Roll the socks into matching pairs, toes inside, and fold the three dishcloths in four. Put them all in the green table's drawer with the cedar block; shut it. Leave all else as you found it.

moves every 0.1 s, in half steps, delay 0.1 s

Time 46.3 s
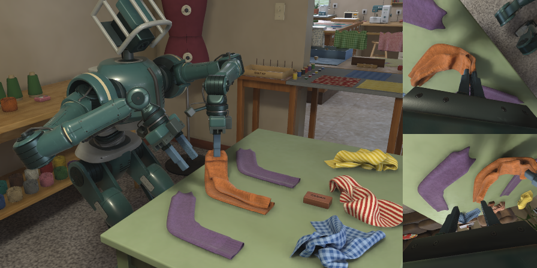C521 R492610487564575485536488593050e387596482 L511621525500599487499513599004e526568605

R505494526494490475500 L500480488497498499500
R504494524491492475500 L501480490497498499500
R504496524491492475500 L501482490
R505496523492490477500 L500482488497500499500
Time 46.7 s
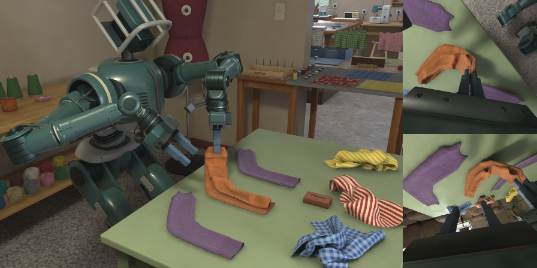C521 R493609492578561486528488595050e378594485 L511617523500599485498515599004e525566604

R506496525495490477500 L500482488
R506498527493492478500 L501482490497500499500
R506500527492492477500 L501482490497498499500
R506502527492492477500 L501482490
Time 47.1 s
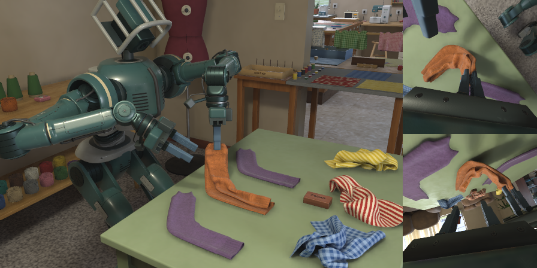C521 R494608498588547488519489598050e373591487 L511613521501599484498516599004e523565603

R507504529493492478500 L500482488498500501500
R508504531493490478500 L500484488498500501500
R507504529492490477500 L501484490497498499500
R508504531493490478500e499518503 L500486493497498499500
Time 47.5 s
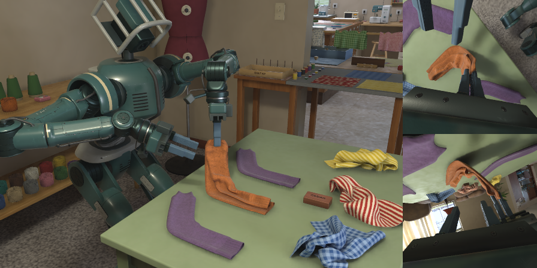C521 R495609505595531493510491599050e371591488 L511609518500598482497518598004e521563602

R506504527495492484500e500540504 L500490496
R504502517497496488500e497558509 L500494496498500501500
R501502509496498491500e494558513 L500494496
R501504509496496491500e495554515 L500494496
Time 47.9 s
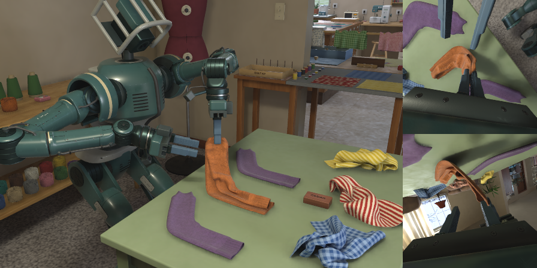C521 R496610509598520496505494600050e370601489 L511607517500598481497519598004e521563601

R503504515497494488500e498568523 L500492496
R504506521495492482500e496590534 L501490494497500499500
R504504521493492478500e497592543 L501488494
R503502519493492478500e498580544 L501490494497498499500
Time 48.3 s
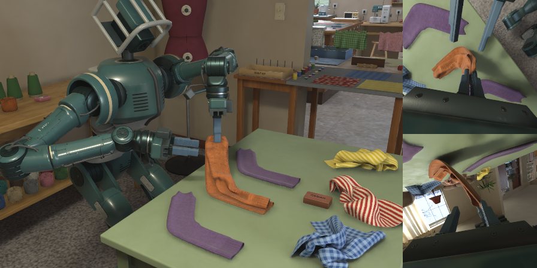C521 R497610513600509500500497600050e370617496 L511606516501598480497520598004e520562601

R501500513495494484500e499550532 L500494496
hold
R501500502
hold
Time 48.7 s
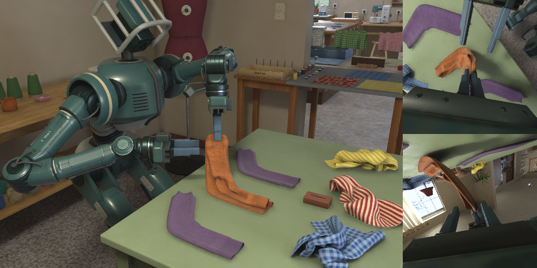C521 R497610515600500503497500600050e369624500 L511605515501598479497521598004e520562601

hold
hold
R512500500
R528500499500500500497e532526498
R539500498e548540500
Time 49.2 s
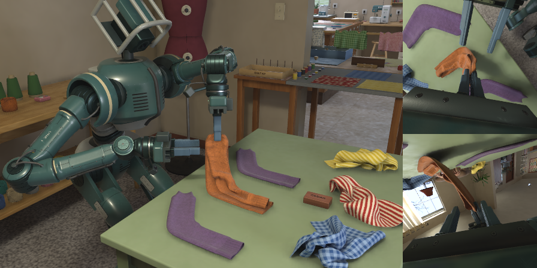C521 R499610515600500503497500600050e373626499 L511605516501598479497521598004e520562601

R545502500e555540500
R549502499e558530498
R549500499
R548500500 L500500500
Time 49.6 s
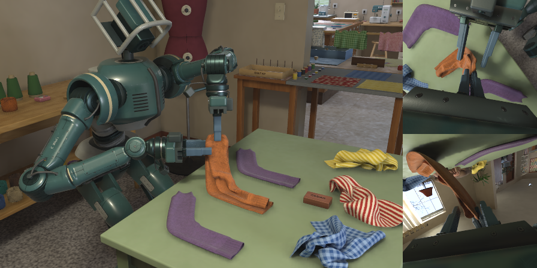C521 R509611515600500503497500600047e385633499 L511604516501598479497521598004e520562601

R542500499500500500497
R531500499
R519500500
R509500499
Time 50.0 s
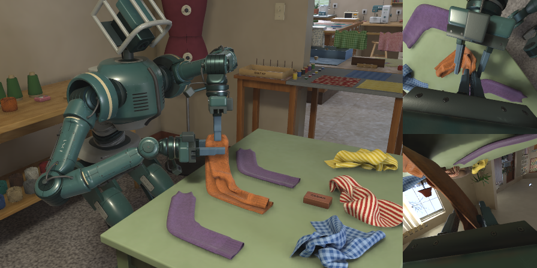C521 R516611515600500503497500600044e392635499 L511605516501598479497521598004e520562601

hold
hold
R500500500500500500460
R500500500500500500460
R500500500500500500460
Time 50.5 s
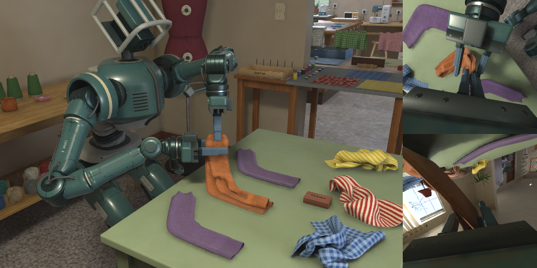C521 R517611515600500503497500600038e393635499 L511605516501598479497521598004e520562601

R500500500500500500467
hold
hold
hold
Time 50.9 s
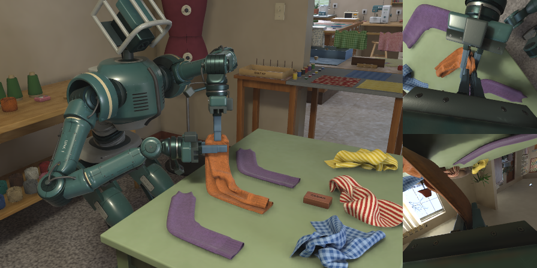C521 R517611515600500503497500600005e393635499 L511604515501598479497521598004e520562601

hold
hold
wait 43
L500500504503500501510
L500498504503500501521
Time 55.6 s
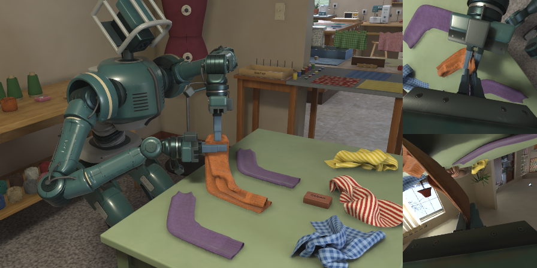C521 R517611515600500504496500600004e393635499 L511604515501598479496521598009e520562601

L499496503
L500494500500500500512
L501484502
L502470503500500500505
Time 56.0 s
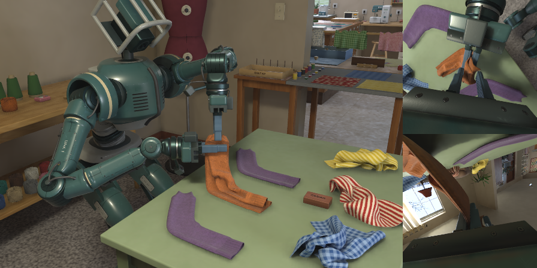C521 R517611515600500503497500600004e393635499 L511603516501598479497521598030e519561601

L504456507
L506448510500500500505
L508452512
L510466515500502500505
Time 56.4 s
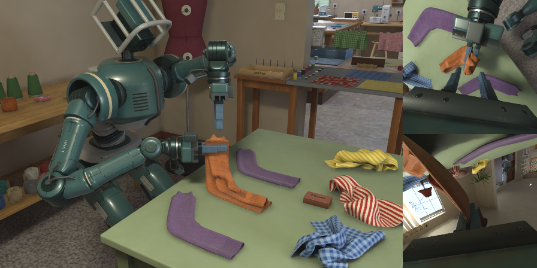C521 R517610515600500503497500600004e393635499 L512593518501598479496521598040e518557602

L516482521500504500500
L521494529500508500504
L528498539500510500500
L535500551500510500504
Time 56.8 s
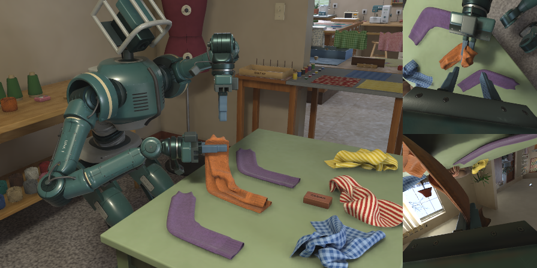C521 R517611515600500503497500600004e393635499 L516591524500598479501521598049e523556608

L543500563500510500500
L547500570500510500504
L552500573500510500500
L553500575501510502505
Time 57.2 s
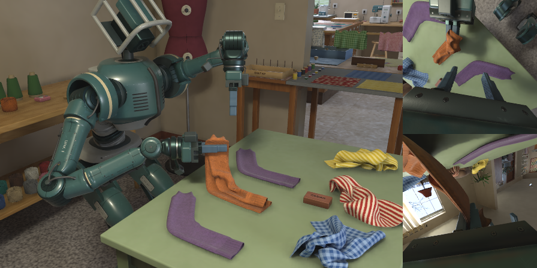C521 R517611515600500503497500600004e393635498 L526591538498598479509522597057e533557622

L554500577501510502500e532506575
L553500575500510500504
L550500570502510499500
L546500563502510499504
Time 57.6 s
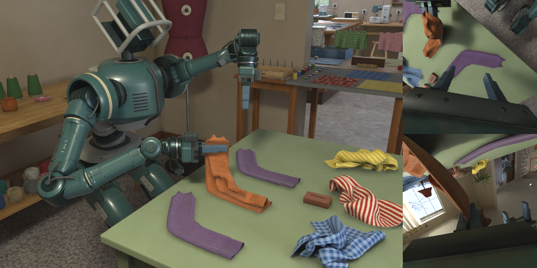C521 R517611515600500503497500600004e393635498 L537591554497598479516521596066e539559637

L539500556500510500500
L531500544500510500500
L517500527
hold
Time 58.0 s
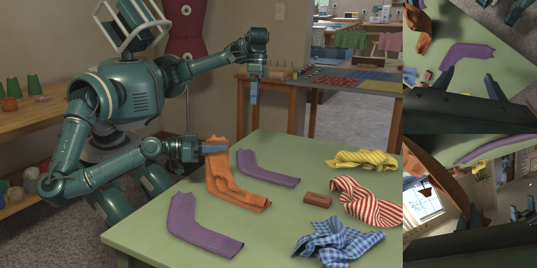C521 R517610515600500503497500600004e393635498 L544590563495598479522521595070e541561645

L500500500
hold
hold
hold
R500500500516500502500
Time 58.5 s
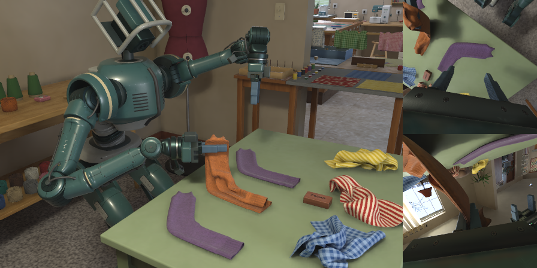C521 R517611515600500503497500600004e393635498 L544590563496598479522521595070e541561645

R500500500531498504500
R500502500538498504500
R501502497537498505500
R501502497538498507500
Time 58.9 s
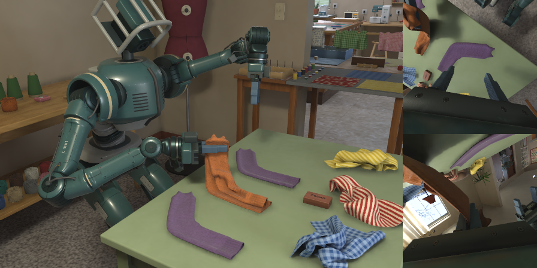C521 R517611515600502504496479598004e393636499 L544590563496598479522521595070e541561645

R501500497538498507500
R502500499538498507500
R502500499537498505500
R500500500537498505500
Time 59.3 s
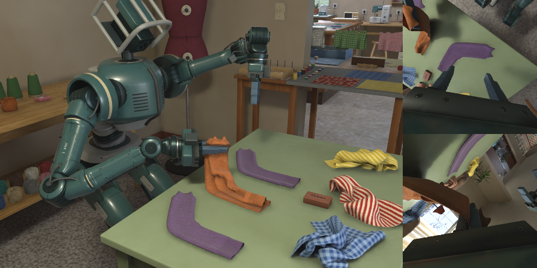C521 R518611514600505507496453588004e394637500 L544590563496598479522521595070e541561645

R500500500538498507500
R500500500536498508500
R500500500536498508500
R500500500539498508500
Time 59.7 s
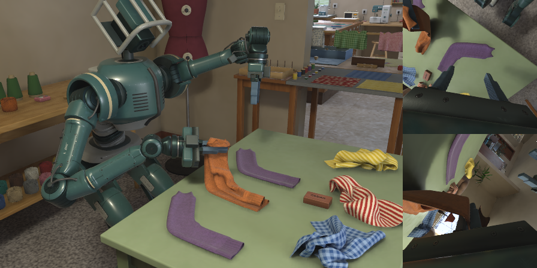C521 R518611514599508510498432573004e395638500 L544590563496598479522521595070e541561645

R502500499539498508500
R502500499536498508500
R502500499536496508500
R499500498536496508500
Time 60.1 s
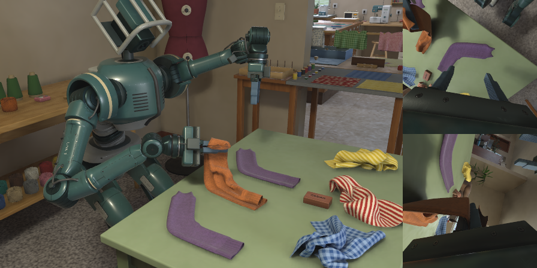C521 R518611514598510514502414552004e397638500 L544591563496598479522521595070e541561645

R499500498537498509500
R500500500535498511500
R502500499535498511500
R500500500537498509500
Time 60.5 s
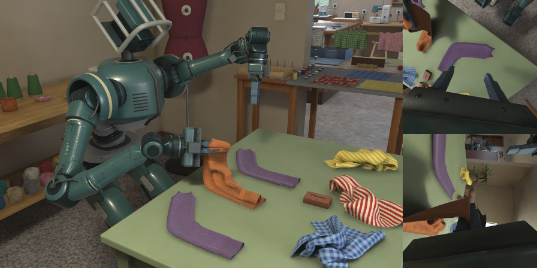C521 R518611513597513519507404528004e398638500 L544590563496598479522521595070e541561645

R500500500537498509500e510508508
R500500500535498511500
R502500499535498511500
R502498499536500508500
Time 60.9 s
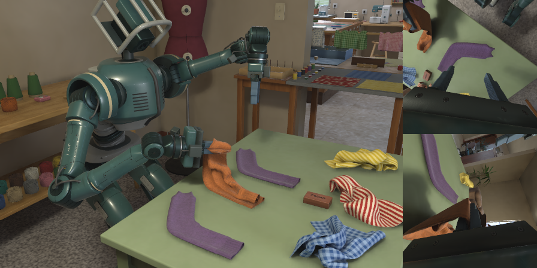C521 R518611513596514524514401502004e400639501 L544590563496598479522521595070e541561645

R501498497536500508500
R501500497537502509500
R501498497536502508500
R502498499538504507500
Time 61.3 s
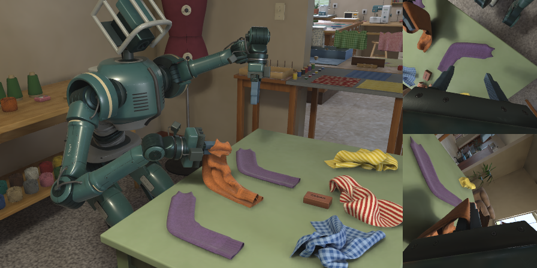C521 R518611513595513527520405476004e401641502 L544591563496598479522521595070e541561645

R501500497538504507500
R501500497536504508500
R502498496537502509500
R503498498537502509500
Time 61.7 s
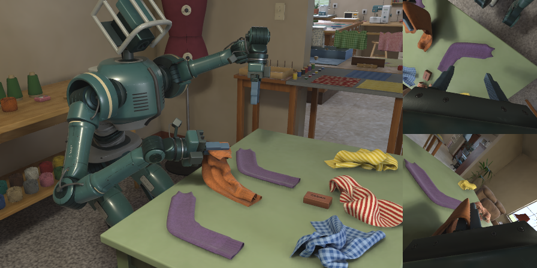C521 R518611512595511528524416451004e402642504 L544590563496598479522521595070e541561645

R502498499537502509500e509510511
R501500497535502511500
R501500497535502511500
R501498497535502511500
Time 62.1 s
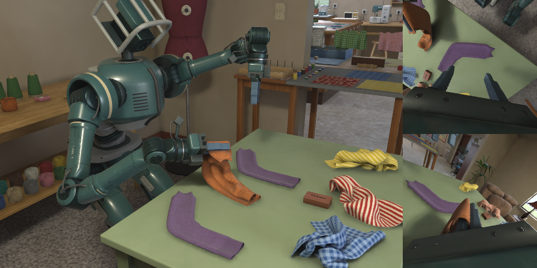C521 R519610512595510530529434431004e404644506 L544590563496598479522521595070e541561645

R501498497535502511500
R502498496537502509500
R502500499537502509500
R502500499535502511500
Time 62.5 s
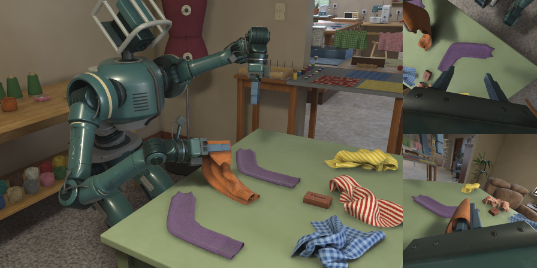C521 R519610511595508531532457416004e405645507 L544590563496598479522521595070e541561645

R501500497535502511500
R502498496536502512500e510508508
R502500496536502512500
R502498496535502511500
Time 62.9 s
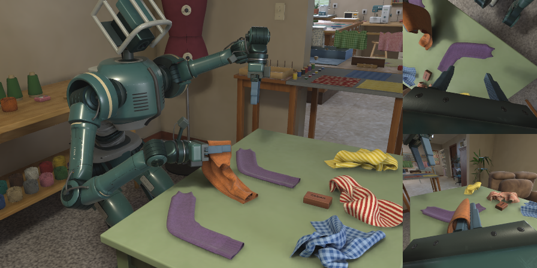C521 R519610510594508532533483407004e406646508 L544591563496598479522521595070e541561645

R501498497535502511500
R501498497537502509500
R501500497537502509500
R501500497538502511500
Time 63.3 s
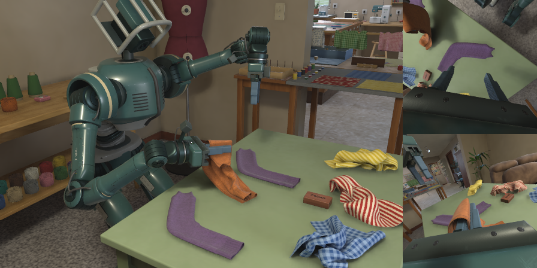C521 R520610510594506533532510406004e407647509 L544590563496598479522521595070e541561645

R502498496536502512500
R502498496535502511500
R502498496535502511500
R501500497537502509500
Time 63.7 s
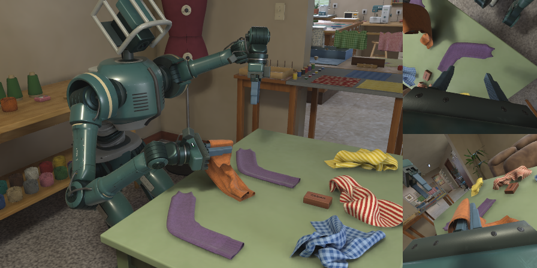C521 R520610509594505533529537412004e408647510 L544590563496598479522521595070e541561645

R502498496537500509500
R502498496537500509500
R502498496537502509500e508506509
R502500496535502511500
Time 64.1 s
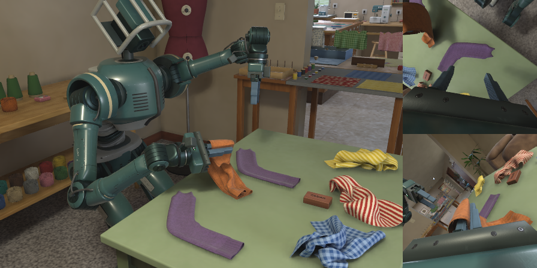C521 R521609508594502533525561425004e409648511 L544591563496598479522521595070e541561645

R502500496535500511500
R502498496537500509500
R502498496537500509500
R502498496537502509500
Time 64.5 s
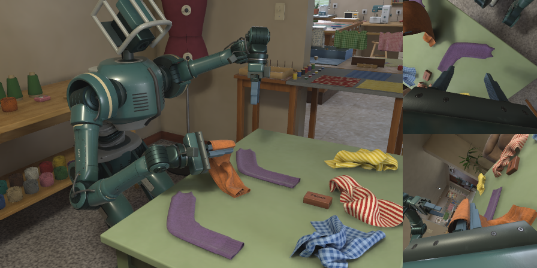C521 R521609507594500533520580444004e410649512 L544590563496598479522521595070e541561645

R502498496537502509500
R502498496536500508500
R501498494536500508500e509506511
R501498494537500509500
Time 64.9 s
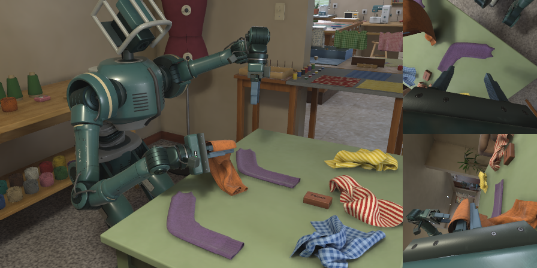C521 R521609507595497532514593467004e411650514 L544590563496598479522521595070e541561645

R502498496539500508500
R504498495538500507500
R502498496535498506500
R501498497522498505500
